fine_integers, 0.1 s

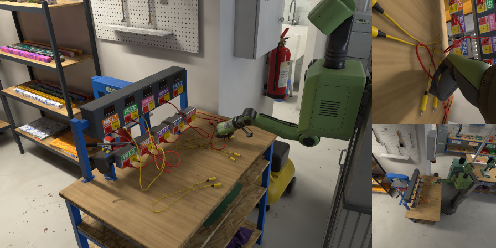R 495 -288 19, 26 -53 -80, 90 44 0, 0, tips 18 37 106, 19 51 108, 7 45 63, -10 43 56. Base. Camera 121 1077 855, 35 -81 -47, -93 -38 -3
49511,-28751,1917,13615,21732,-4472,0,1813,3697,10592,1919,5140,10777,688,4472,6265,-998,4297,5561,0,0,0

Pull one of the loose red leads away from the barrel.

47275,-26453,1785,13145,22083,-4271,10,1877,4542,10179,2097,4337,10258,687,4448,6327,-993,4212,5623,-1,0,-4
